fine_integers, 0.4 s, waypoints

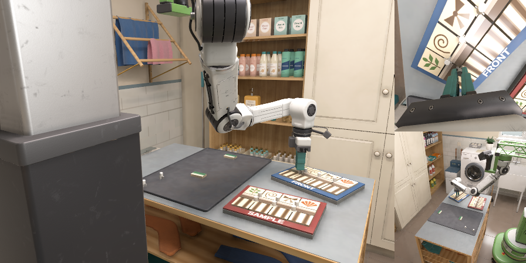R 835 -63 59, 0 0 -100, -90 -44 1, 12. Base. Camera -271 -338 472, 80 55 -24, 56 -83 -2
83506,-6293,5909,26568,-16655,-3,1163,0,0,0

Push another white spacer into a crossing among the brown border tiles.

83542,-6315,5115,26569,-16656,-2,663,-1,-19,0
